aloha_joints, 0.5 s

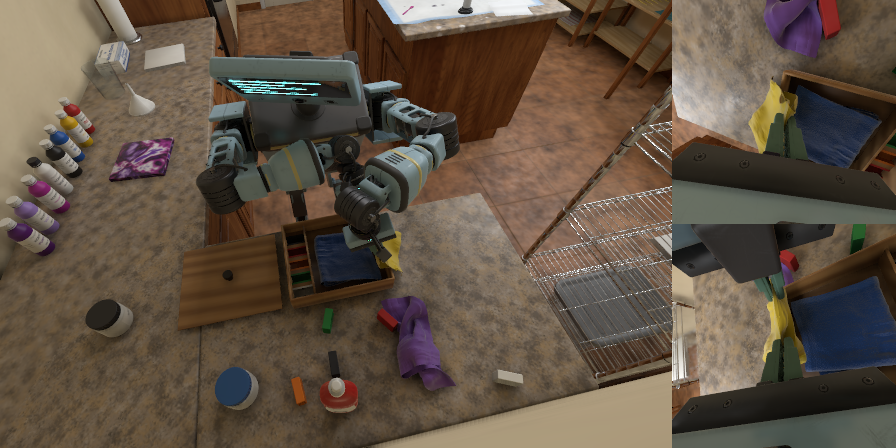R joints 137 4 -84 106 71 -87 109, 468 104 1052, 57 22 -79, -2 -96 -28, 3. L joints 145 12 -102 72 108 -106 57, 553 102 1049, -4 28 -96, -1 -96 -28, 4. Torso joints 363. Base. Camera 949 -45 1763, -57 7 -82, 19 98 -5
[2.535, 0.202, -1.784, 1.258, 1.893, -1.851, 0.995, 0.03, 2.396, 0.076, -1.461, 1.849, 1.244, -1.518, 1.904, 0.03, 0.363, 0.000, 0.000, 0.000]

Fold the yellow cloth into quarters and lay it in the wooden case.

[2.527, 0.173, -1.790, 1.242, 1.885, -1.856, 1.004, 0.02, 2.380, 0.108, -1.462, 1.888, 1.226, -1.504, 1.921, 0.02, 0.363, 0.000, 0.000, 0.000]
